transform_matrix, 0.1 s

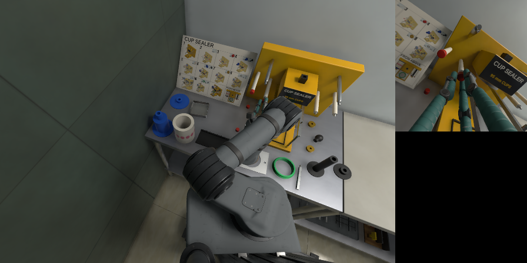R 547 -162 175, 92 -40 0, -10 -23 97, 19. Base. Head -1 60. Camera 6 168 839, 50 -1 -87, -2 -100 0
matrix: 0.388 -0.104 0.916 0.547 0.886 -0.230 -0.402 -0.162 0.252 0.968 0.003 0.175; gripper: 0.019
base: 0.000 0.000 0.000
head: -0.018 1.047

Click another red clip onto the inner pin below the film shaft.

matrix: 0.384 -0.093 0.919 0.557 0.887 -0.240 -0.395 -0.167 0.257 0.966 -0.010 0.174; gripper: 0.000
